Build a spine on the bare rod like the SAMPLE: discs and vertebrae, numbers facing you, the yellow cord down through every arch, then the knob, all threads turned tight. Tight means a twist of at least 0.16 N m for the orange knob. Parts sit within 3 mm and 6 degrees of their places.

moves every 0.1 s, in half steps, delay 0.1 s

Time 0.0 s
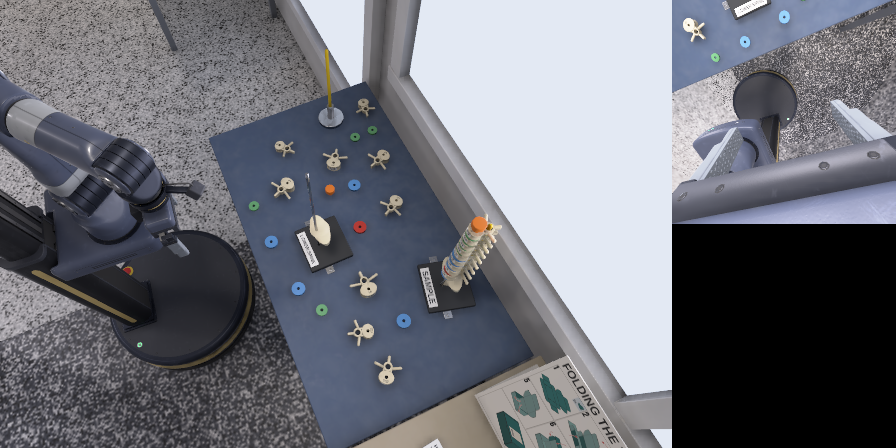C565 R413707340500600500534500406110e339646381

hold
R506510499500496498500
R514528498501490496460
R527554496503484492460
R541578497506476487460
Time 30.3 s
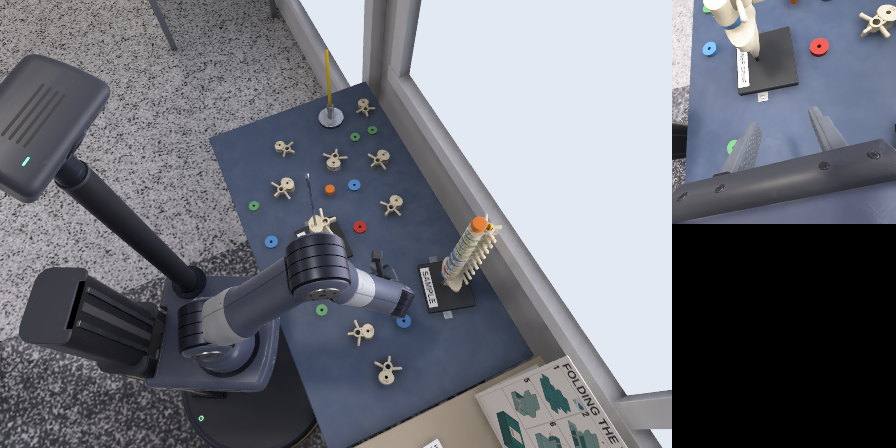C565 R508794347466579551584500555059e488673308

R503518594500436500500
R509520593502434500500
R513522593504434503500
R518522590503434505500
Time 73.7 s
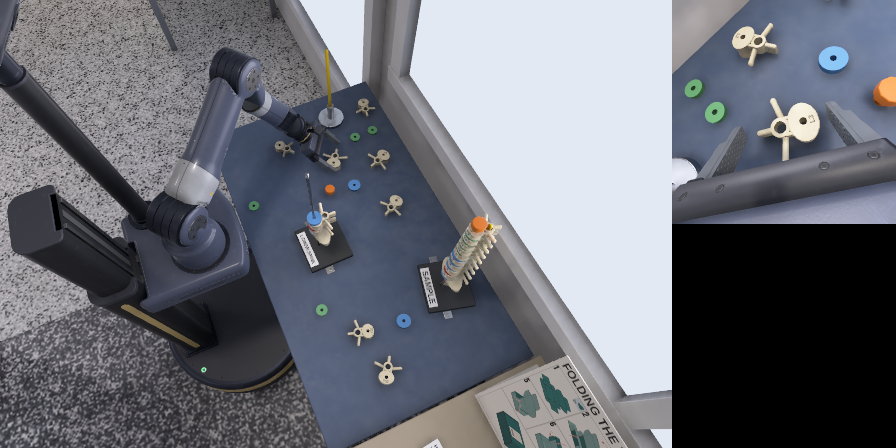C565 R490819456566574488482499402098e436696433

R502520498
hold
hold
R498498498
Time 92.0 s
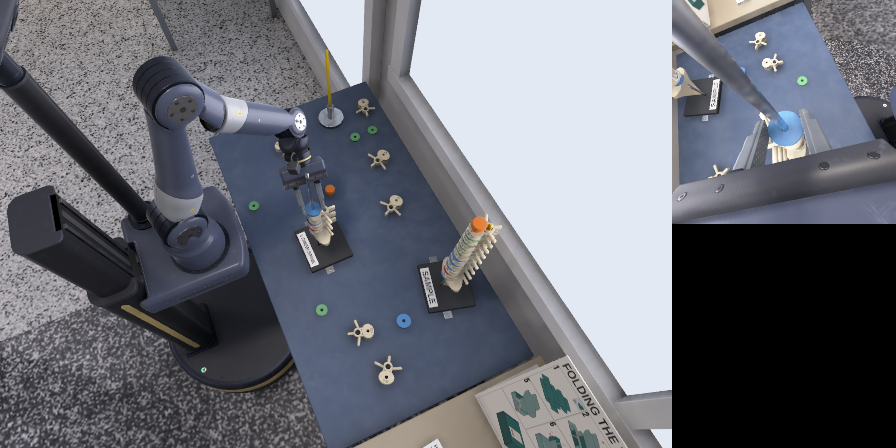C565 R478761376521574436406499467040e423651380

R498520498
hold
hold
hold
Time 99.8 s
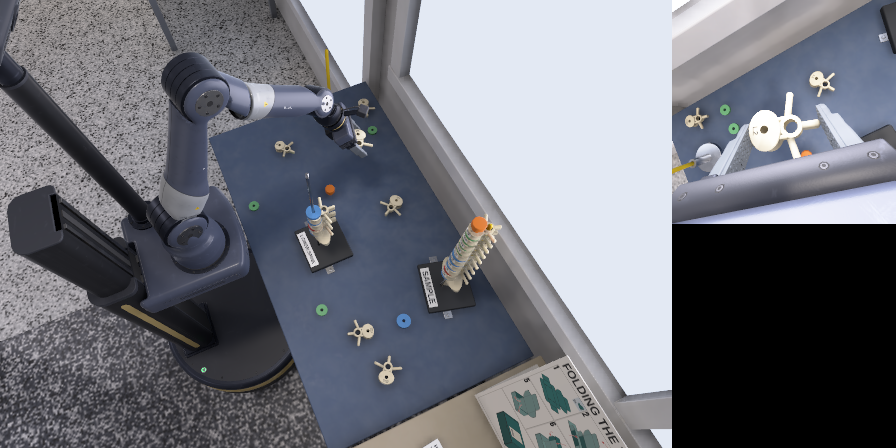C565 R509762430547587512524500403077e430655385

R459414451499444504500
R460414447500440502500
R458414445502438500500
R459416443504434499500
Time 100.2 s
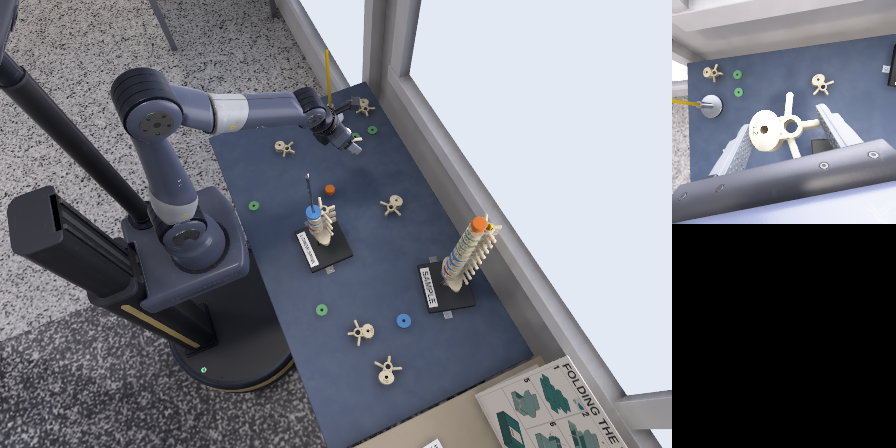C565 R500743419537588529561500421077e414647369

R461422441505432497500
R465428440507432495500
R467434440511432498500
R471440441512434498500
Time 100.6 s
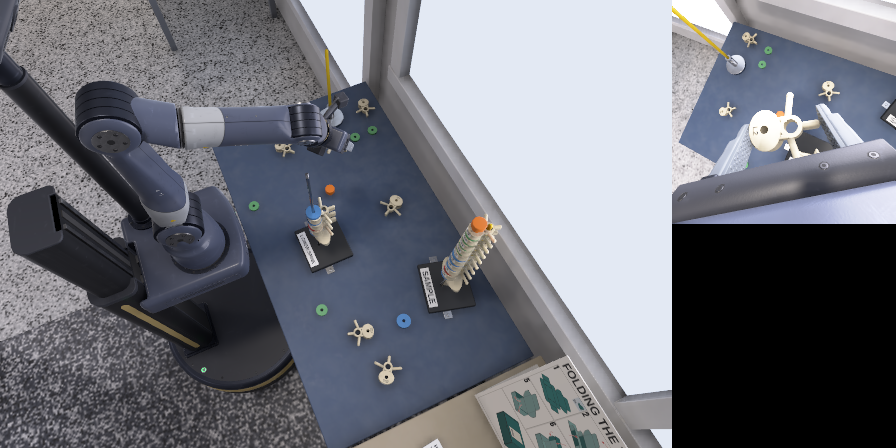C565 R492727406521586546591500459077e402646362

R473446439512434500500
R473452439514434500500
R476456437514434502500
R479462442513440504500
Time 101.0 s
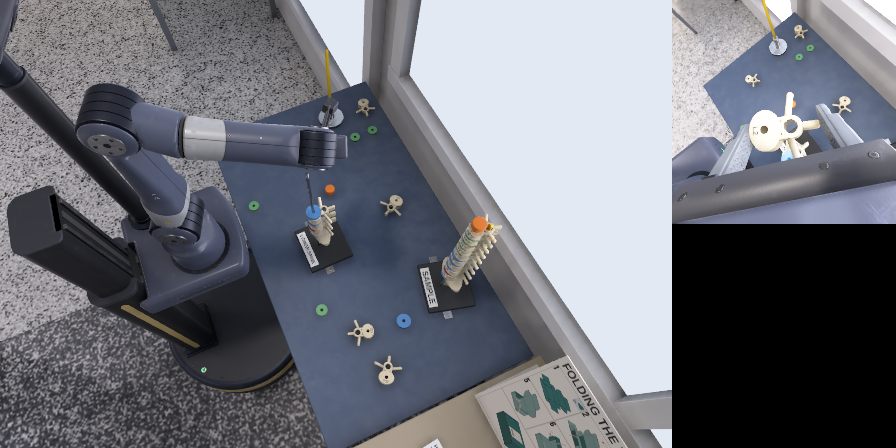C565 R485715393496581559600500507077e406646361

R482472450511446506500
R486486463509460506500
R492498474507474505500
R496502485504486503500
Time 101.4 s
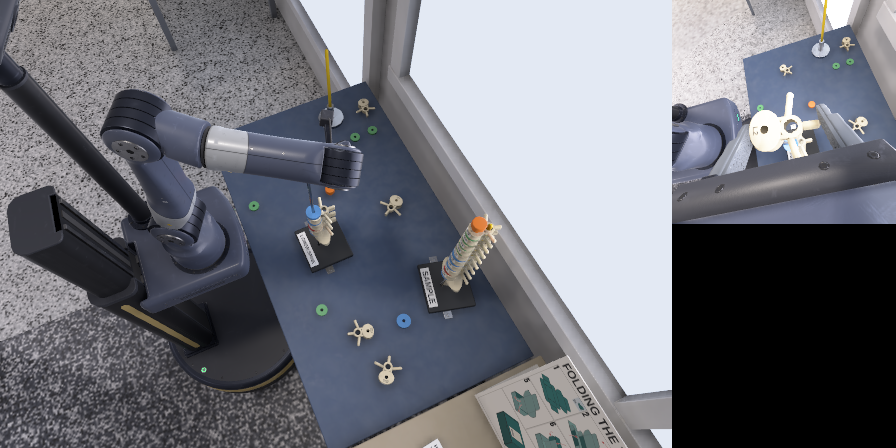C565 R482709383472575559590500543077e416647359

hold
R498500500
hold
hold
hold
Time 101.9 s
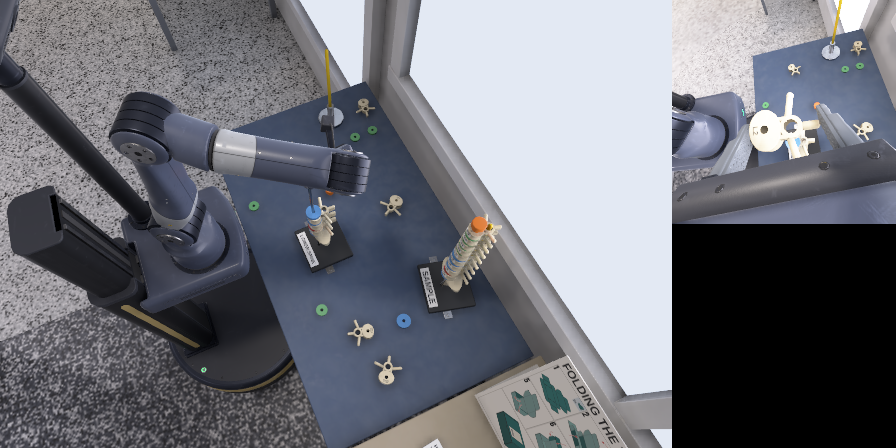C565 R481710381467574558587500549077e418648358

R500500500
hold
R500500502
hold
R500500500
hold
R498504500
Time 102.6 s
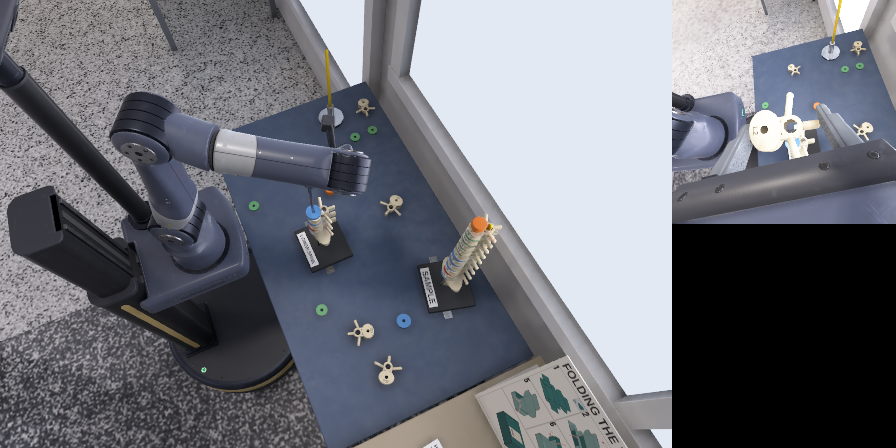C565 R481710381467574558587500549077e418648358

R498514500
R498522500500498500500
R498526500
R498534500
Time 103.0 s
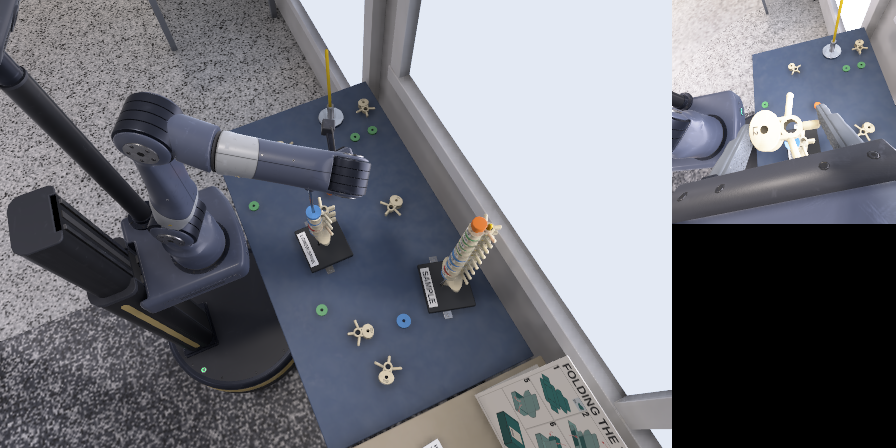C565 R481713381467574558587500550077e419648358

R500552500
R500568498
R500580498
R500586498
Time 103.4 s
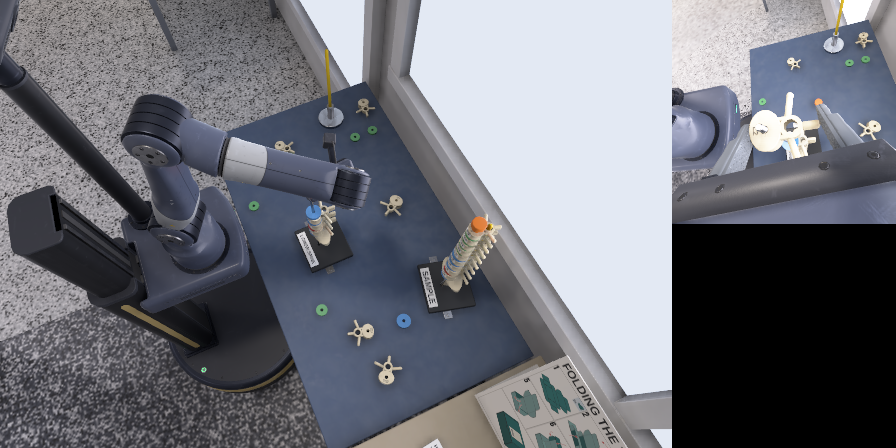C565 R481726381466574558587500550077e423649358

R500584500
R500584500
R500584500
R500582498
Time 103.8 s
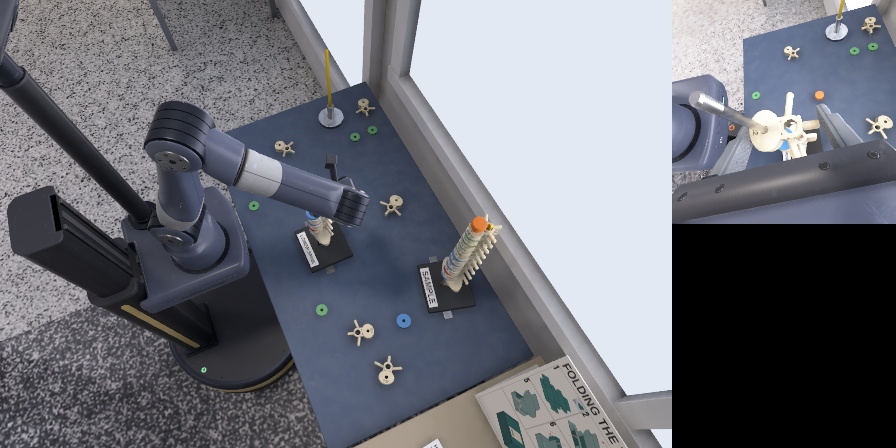C565 R481745381466574558587500550077e431652356

R498570498
R500558498
R500542500
R500524500
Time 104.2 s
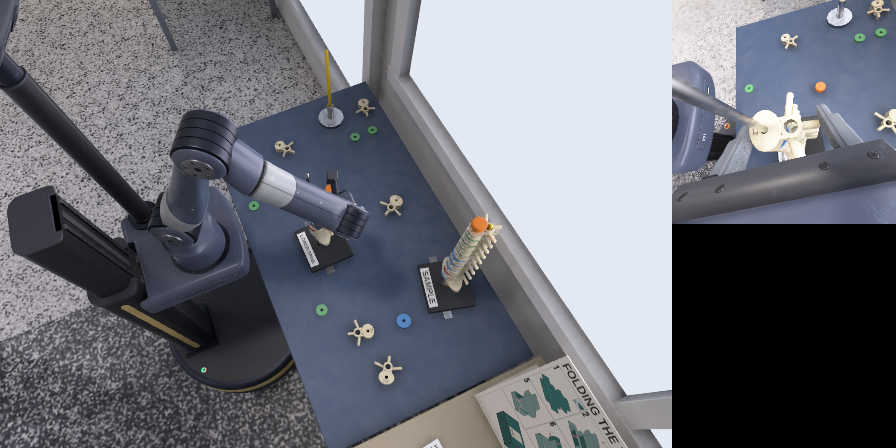C565 R481759381466574558587500550077e440656355

R498510498
hold
hold
R500500500498500500514
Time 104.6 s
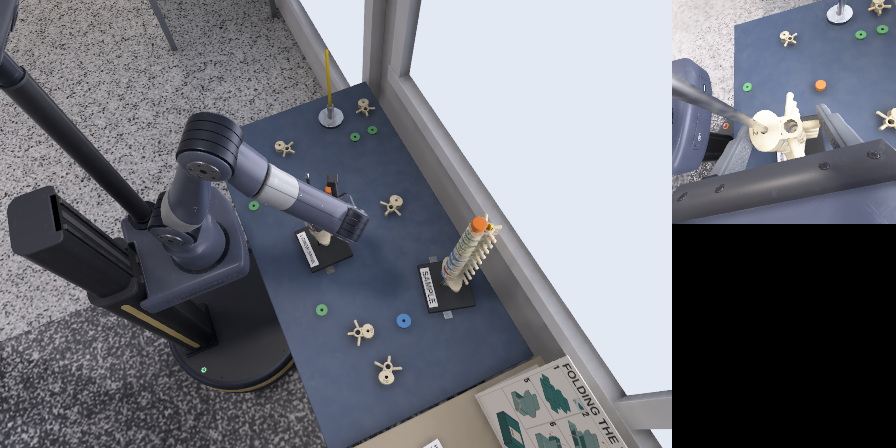C565 R481761381467574559587500549077e442657355

hold
hold
hold
hold
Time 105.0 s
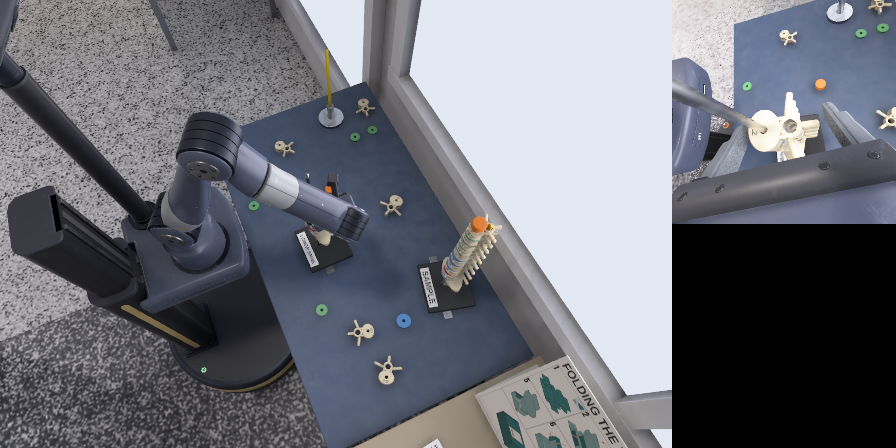C565 R481761381467574558587500549091e442657355

R501486492
R507468483
R525462461500504500500
R540470440500506500469
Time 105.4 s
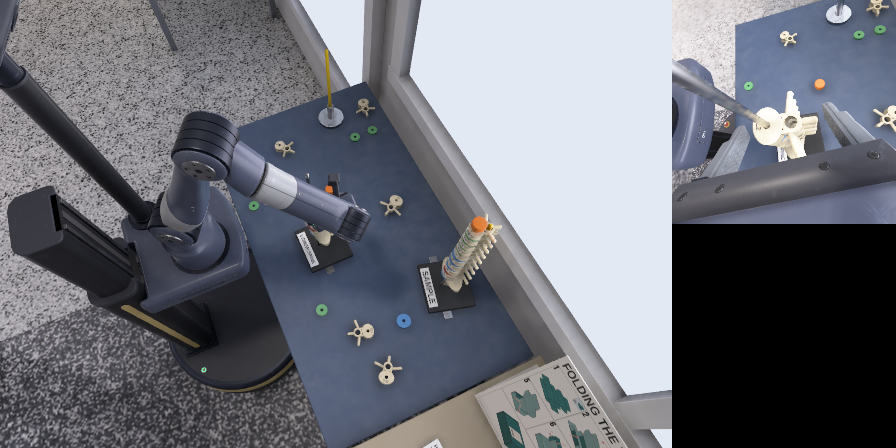C565 R482757379467575558587500549091e440656355

R552498427502510500500
R561528425502514500500
R563548425500516500500
R561554427498518500500
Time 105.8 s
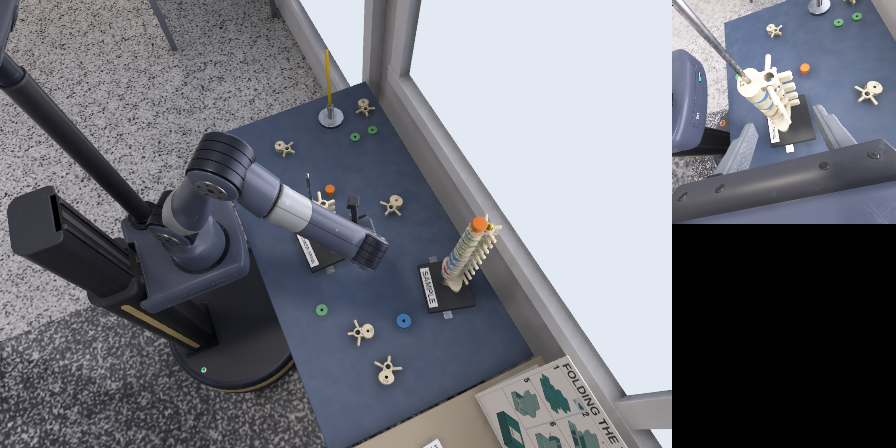C565 R495759363472574561591500542065e446660347

R558558428500518500500
R560560431500518500500
R560562431498516500500
R558562430498516498500
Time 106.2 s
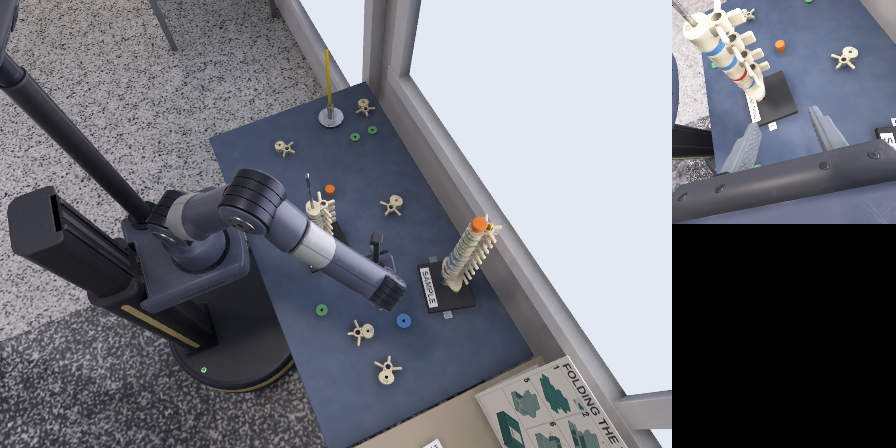C565 R508771348479574564596501529060e458672337

R558564430500518498500
R558564430500518498500
R558562432498516500500
R558562432498516500500
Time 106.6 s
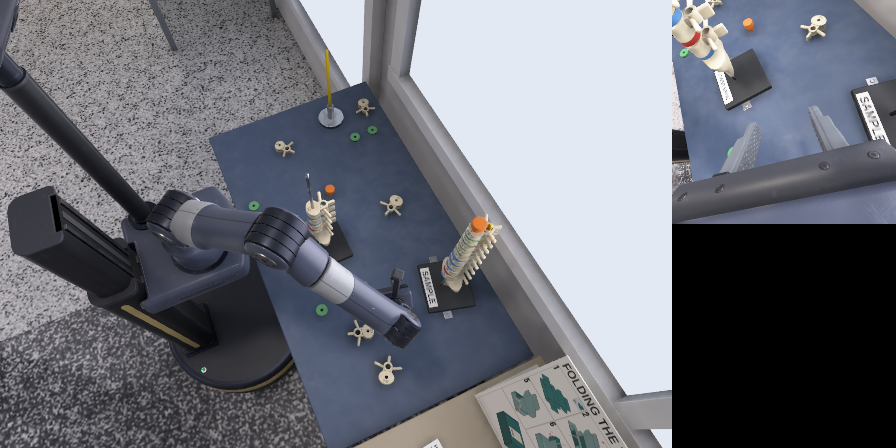C565 R521785333488574566598500518060e467688326

R557564434498518500500
R555564434500518498500
R550562443500516498500
R542558454498512498500
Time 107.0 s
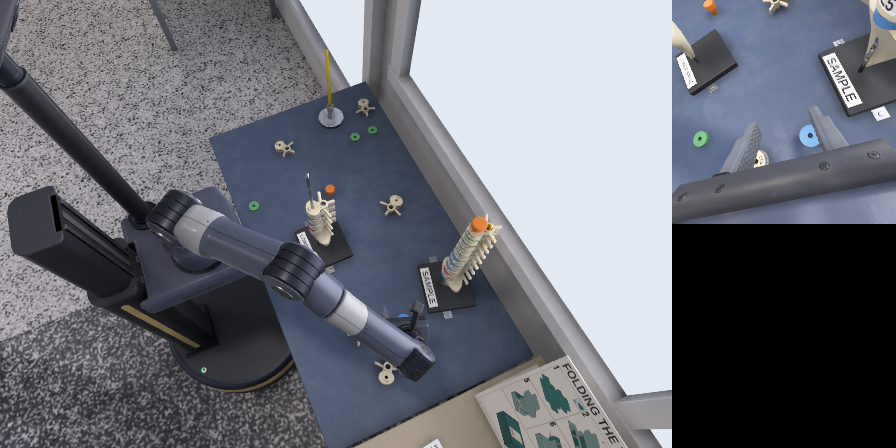C565 R533799318496574567600501506060e473708317

R530546475498508500500
R516534490500506500500
R506518499
R502506500
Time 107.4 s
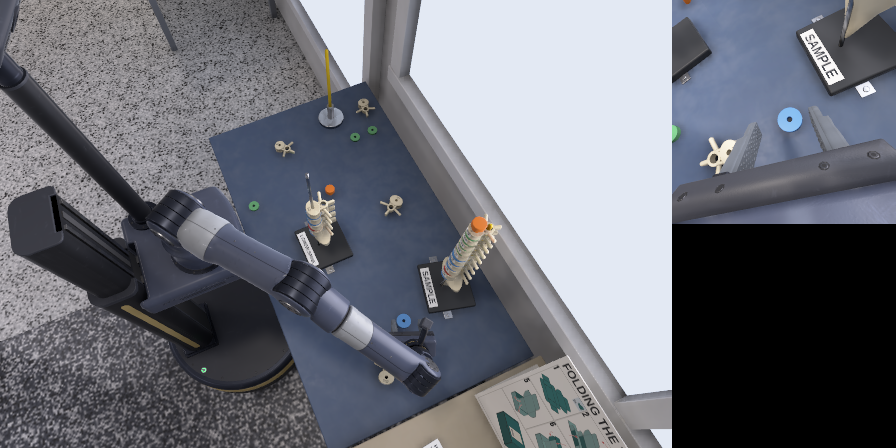C565 R539808314499574567600501500060e475725313

hold
hold
hold
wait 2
R498496502
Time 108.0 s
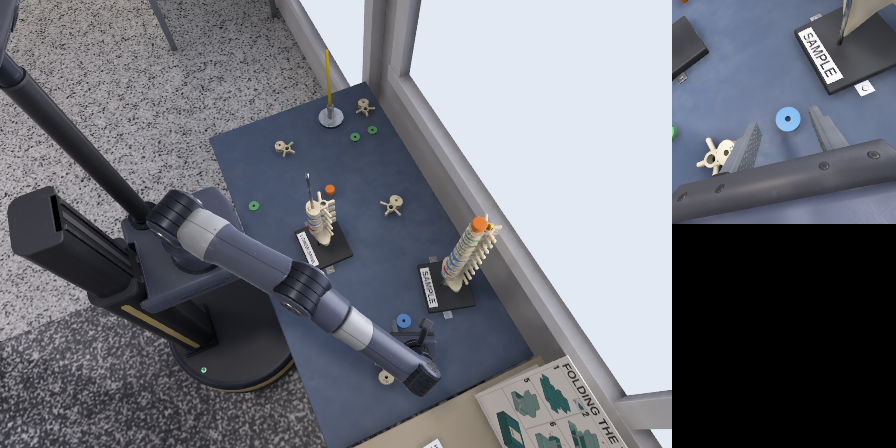C565 R539809314500574567600501500060e475726313

hold
hold
hold
R498512510
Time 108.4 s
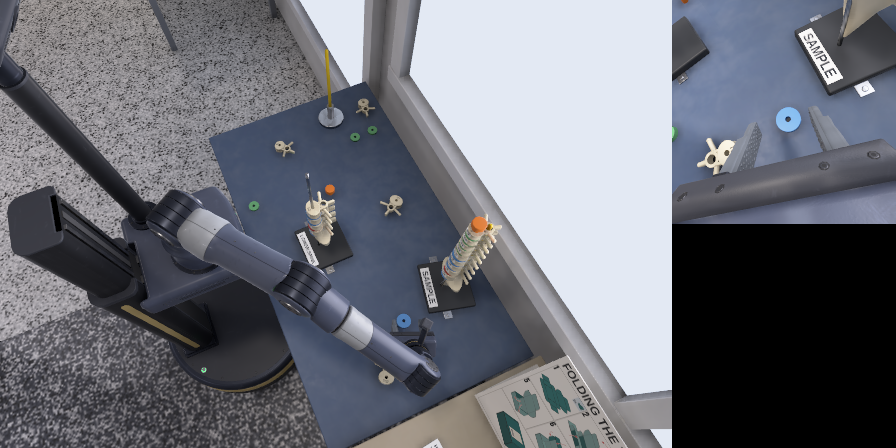C565 R539809314500574567600501500060e475725313

R497526520
R498538526
R498542524
R499542520
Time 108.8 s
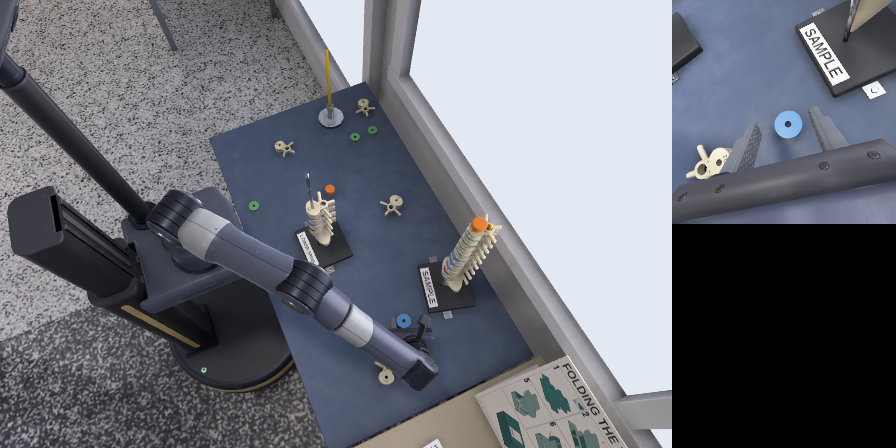C565 R539815318500574567600501500060e476727314

R498536514498502498500
R499528508
R499518504
R500510502
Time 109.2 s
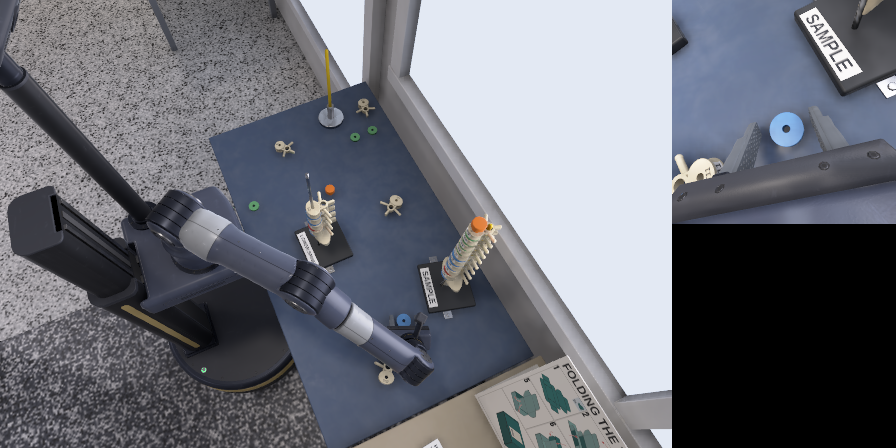C565 R539823320501574567600500499060e477731315

R498502500
hold
R498498500500500500460
R498498500500500500460
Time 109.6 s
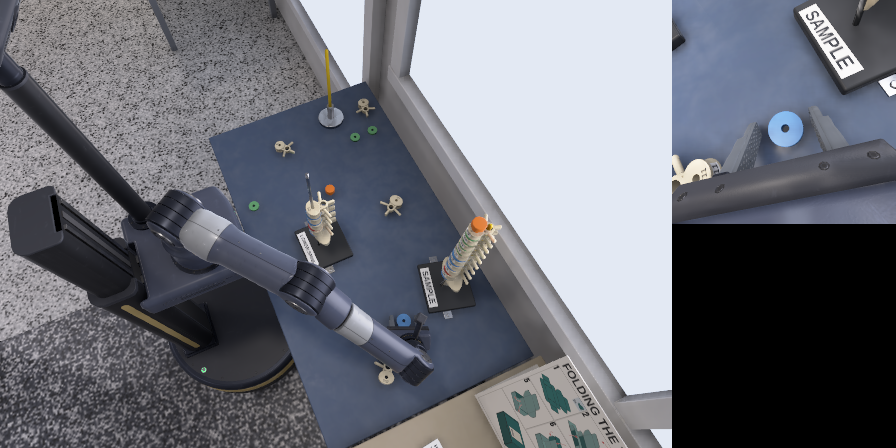C565 R539823320501574567600500499059e477732315

R500498502500500500460
R500498502500500500460
R498498502500498500490
R498498500500498500490
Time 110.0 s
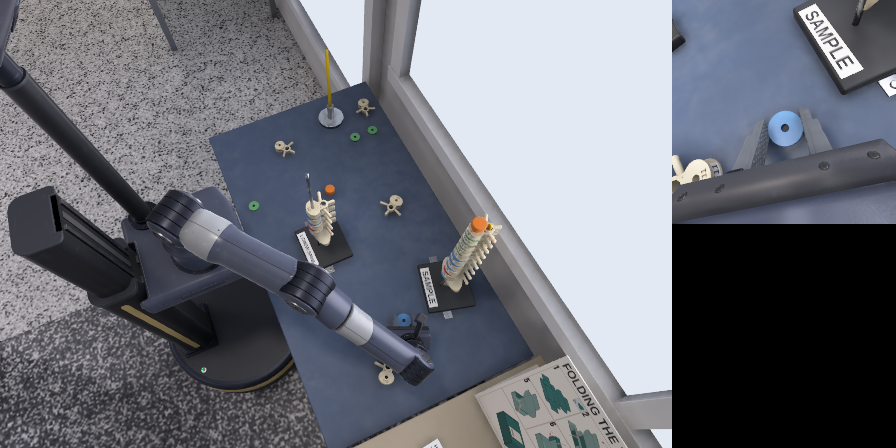C565 R539823320500574567600500499040e477732315

R498498500500500500490
hold
hold
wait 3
R497480504
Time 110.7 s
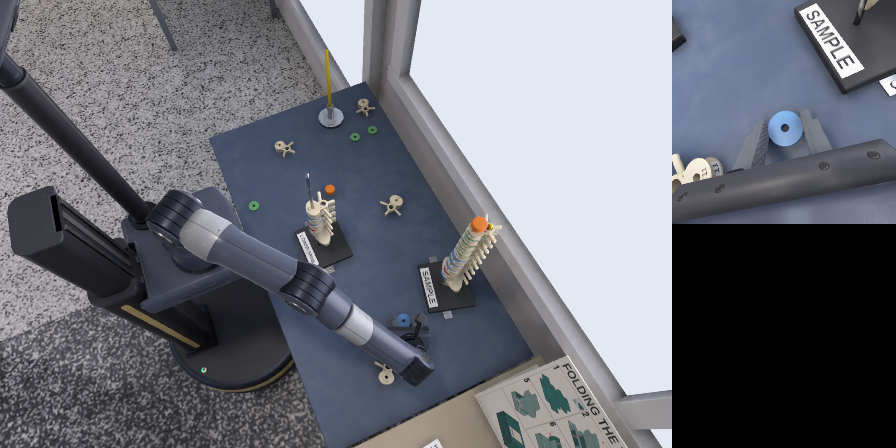C565 R539823320500574567600500500040e477732315

R495456505
R486428514
R474410522
R467400529
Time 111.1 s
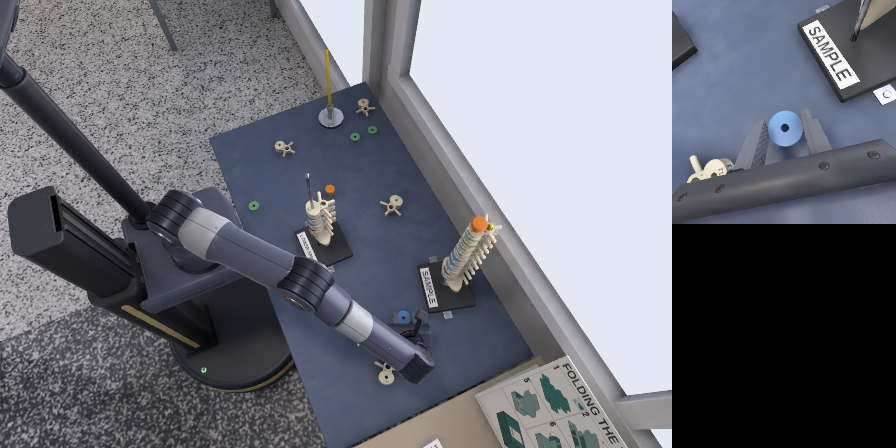C565 R537815321500574567600500499040e477723316

R462398534
R459402538
R457404540
R457402542
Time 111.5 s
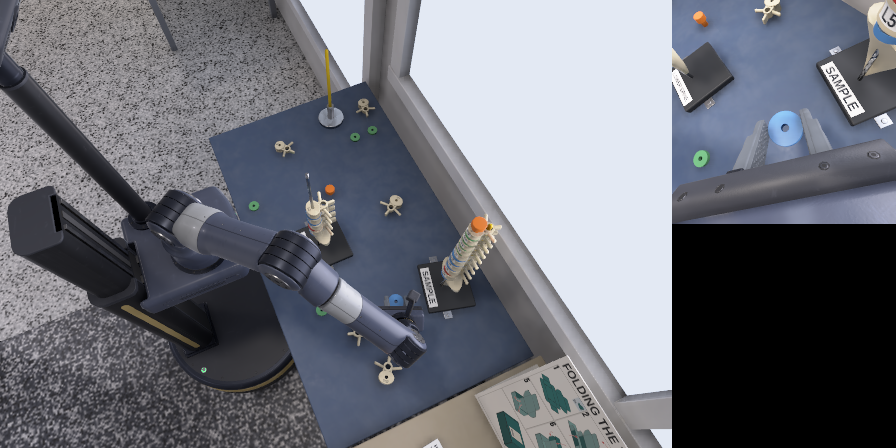C565 R530794328501574567600500499040e471698321

R457404542
R455406539
R455406539
R455404541500498500500
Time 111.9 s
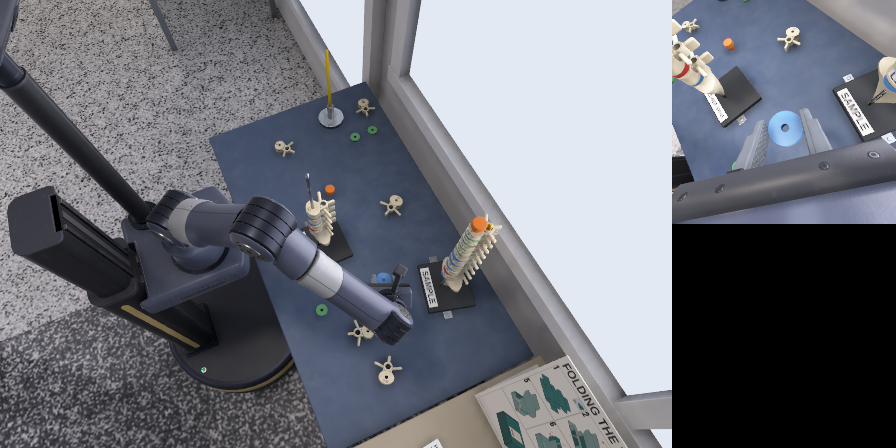C565 R521774336501574567600500499040e460679328

R455408541
R454406543
R454408543
R452408543
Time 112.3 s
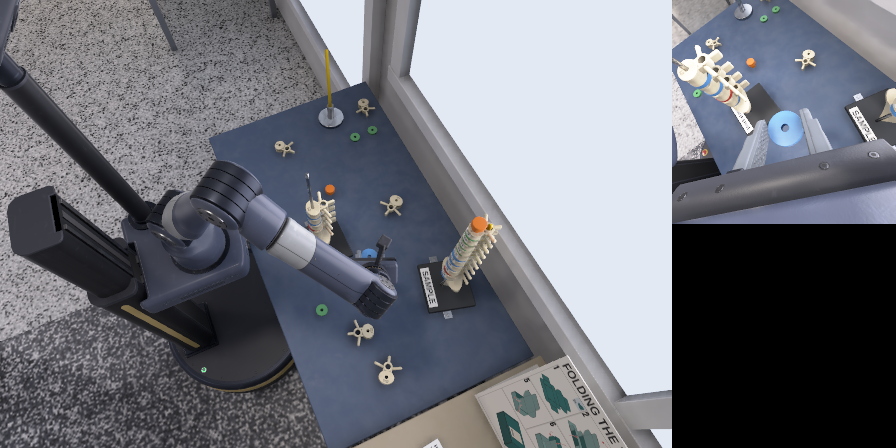C565 R511754345501575566600500500040e447663337

R452412543
R452412547
R450416549
R447420552
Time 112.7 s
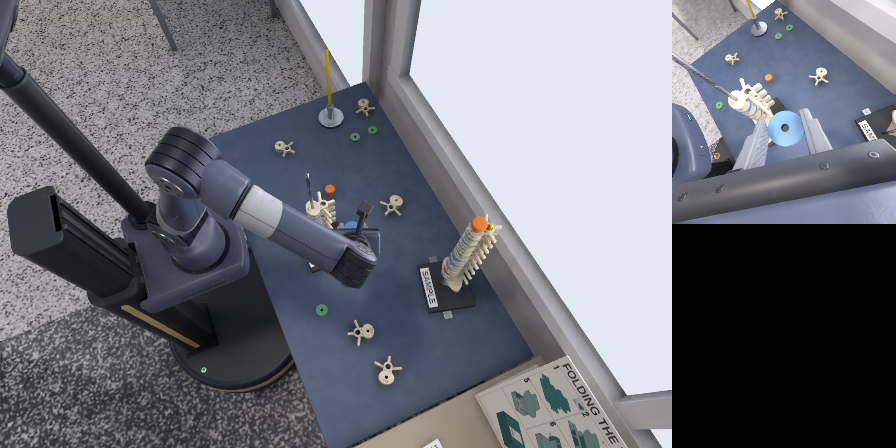C565 R501734355500575566600500500040e431653346

R444422556
R442430559
R439438563
R441452561
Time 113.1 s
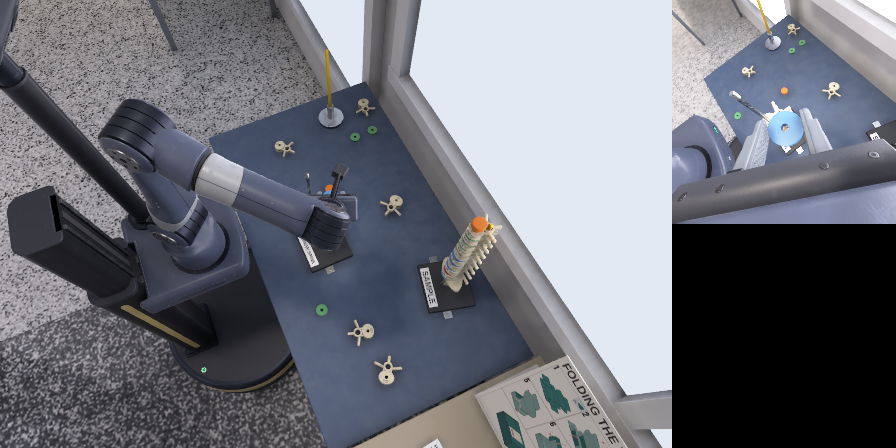C565 R489718366500575566600500500040e413647355

R451466555
R465484539
R478500523
R490504509
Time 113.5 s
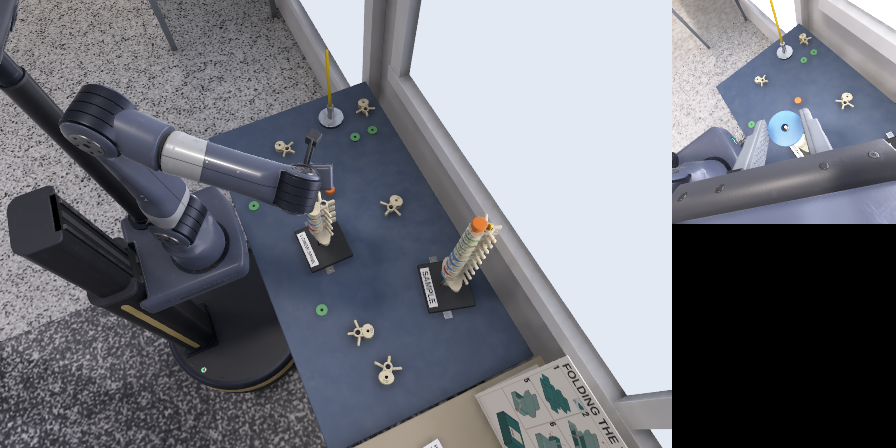C565 R478710378500575566600500500040e399646361

hold
R500500500
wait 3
R500500498
R502500498
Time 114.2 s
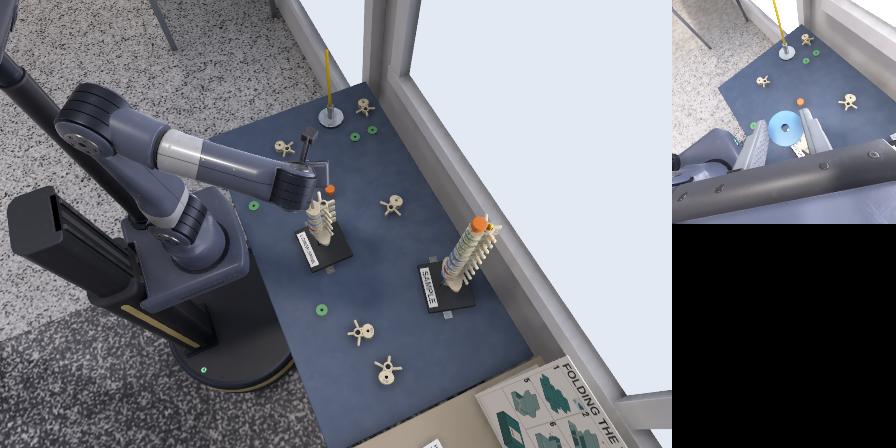C565 R477711379500574567600500500040e398646361

R502500498
hold
hold
R500510500
R498520500
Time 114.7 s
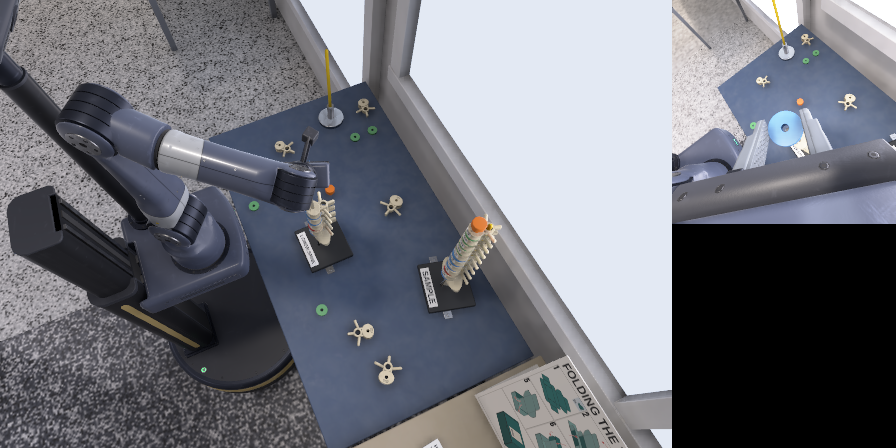C565 R477711379500574567600500500040e398646361

R498524500
R500524500
R500536500
R500552500
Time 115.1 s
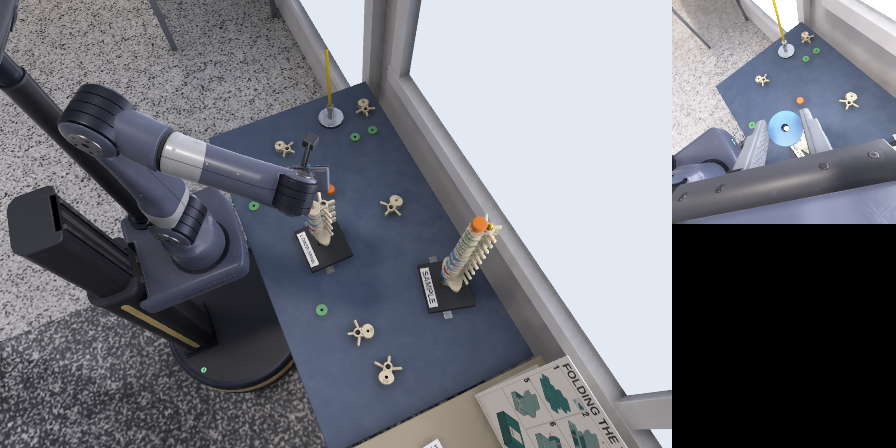C565 R477716379500574567600500500040e399646361

R500566498
R500574498
R500578500
R500580500
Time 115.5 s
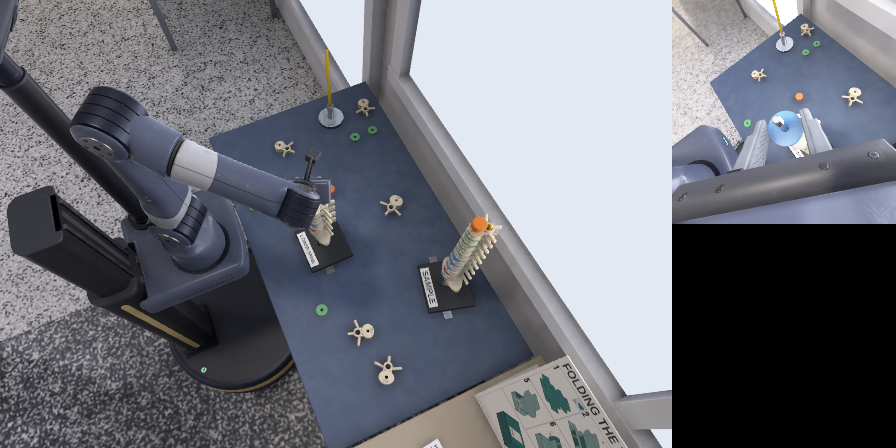C565 R477729379500574567600500500040e405646359

R500578500
R500576498
R498566498
R498556498
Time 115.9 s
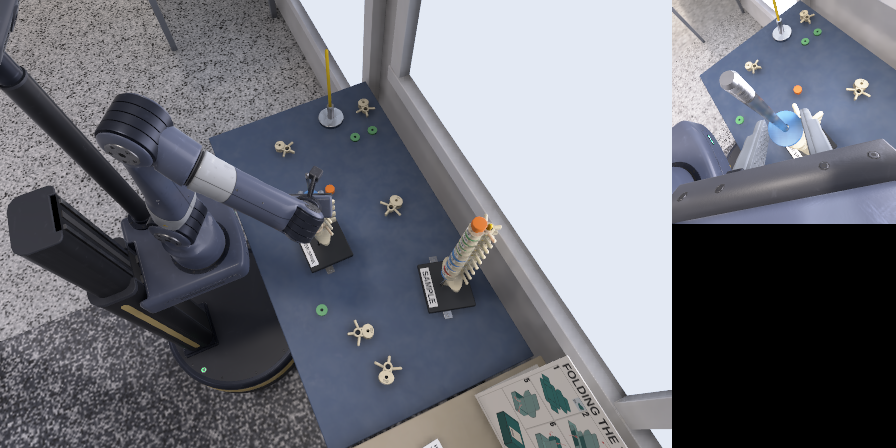C565 R477746379500574567600500500040e415647356

R500540500
R500526500
R498514500
hold
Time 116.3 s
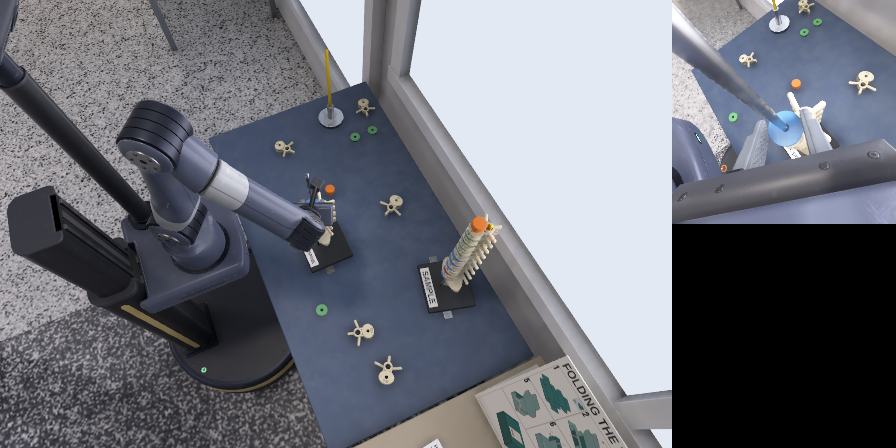C565 R477756379500574567600500500040e422649354

hold
R500500500500500500514
R500498498
R500482488
